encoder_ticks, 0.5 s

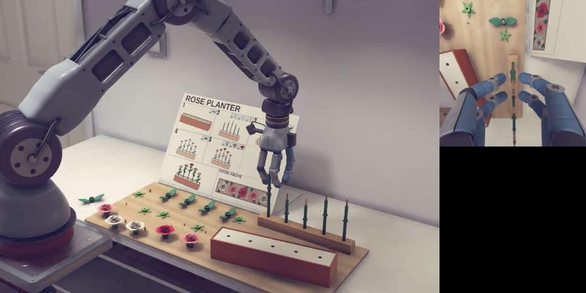R joints 23 46 89 0 45 -23, 813 -244 156, 0 -1 -100, 100 1 0, 20, tips 18 -18 146, 18 18 146, -18 18 146, -18 -18 146. Torso joints 499. Base. Camera -416 -927 802, 76 53 -37, 57 -82 0
2306,2574,3056,2042,2561,1790,20,18,-18,146,18,18,146,-18,18,146,-18,-18,146,499,0,0,2048

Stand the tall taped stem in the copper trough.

2306,2576,3058,2042,2557,1790,3,18,-10,146,18,8,147,-18,8,147,-18,-8,147,499,0,0,2048
